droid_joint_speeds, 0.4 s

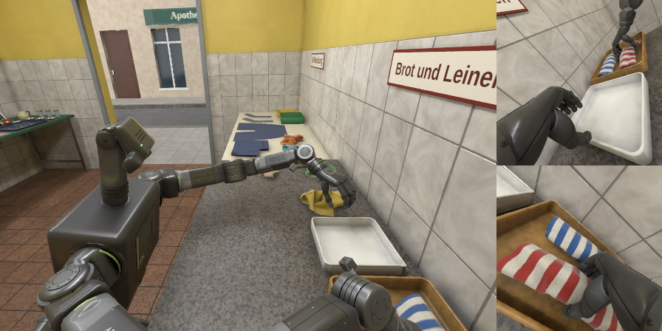R joints 111 42 -98 71 -103 60 -144, 699 -288 35, 0 0 -100, 100 -4 0, 61, tips 18 -2 124, 21 75 126, 4 73 126, -13 72 122, -28 69 109. L joints 96 27 -58 44 109 -62 -49, 742 158 111, 24 -35 -91, -51 75 -42, 50, tips 15 -14 125, 21 -80 126, 4 -79 126, -13 -80 121, -28 -82 109. Torso joints 170. Base. Camera 410 -572 604, 2 91 -41, 100 -3 -3

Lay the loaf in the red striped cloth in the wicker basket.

[0.00, 0.00, 0.00, 0.00, 0.00, 0.00, 0.00, 0.52, 0.000, 0.000, 0.000, 0.000, 0.000, 0.000, 0.000, 0.000, 0.000, 0.000, 0.000, 0.000, 0.000, 0.000, 0.000, 0.00, 0.00, 0.00, 0.00, 0.00, 0.00, 0.00, 0.48, 0.000, 0.000, 0.000, 0.000, 0.000, 0.000, 0.000, 0.000, 0.000, 0.000, 0.000, 0.000, 0.000, 0.000, 0.000, 0.000, 0.000, 0.000, 0.000]
